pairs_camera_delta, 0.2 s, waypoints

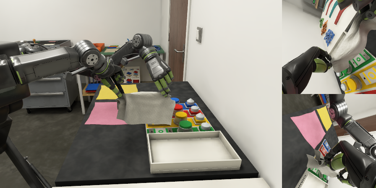R -81 -2 770, 52 78 36, -7 -38 92, 0, tips 15 33 125, 23 46 124, 6 46 125, -10 43 56, -22 41 51. L 99 -9 781, 51 78 37, -7 -39 92, 0, tips 18 -47 123, 24 -60 125, 6 -41 122, -11 -43 56, -22 -41 51. Base. Camera 494, -2 -92 -38

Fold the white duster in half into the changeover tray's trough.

R: position x=+1 y=+0 z=-1 thumb thumb_x=+1 thumb_y=+12 thumb_z=-4 index index_x=-1 index_y=-4 index_z=-2 middle middle_x=-1 middle_y=-4 middle_z=-2 ring ring_x=-1 ring_y=+0 ring_z=+0 little little_x=+0 little_y=+0 little_z=+0 | L: position x=+0 y=+1 z=-1 thumb thumb_x=-2 thumb_y=-6 thumb_z=-3 index index_x=-1 index_y=+5 index_z=-2 middle middle_x=-1 middle_y=+0 middle_z=+0 ring ring_x=+0 ring_y=+0 ring_z=+0 little little_x=+0 little_y=+0 little_z=+0 | base forward=+45 left=+15 turn_left=-0.6
